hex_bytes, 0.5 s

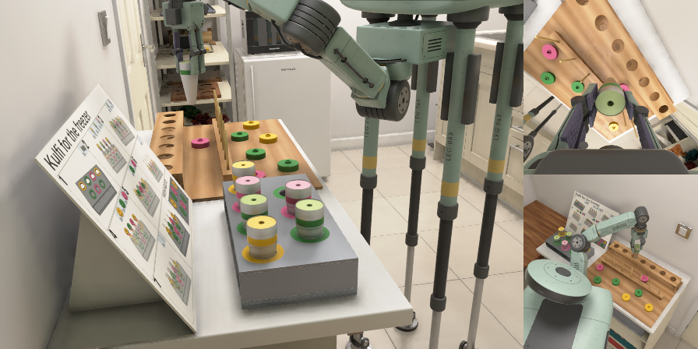R -187 189 1196, 0 100 0, -85 0 52, 42. Base. Camera 1296, -2 37 93, 100 4 0

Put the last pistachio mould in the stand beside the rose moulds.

AC02A97B0800800800AF3800800800
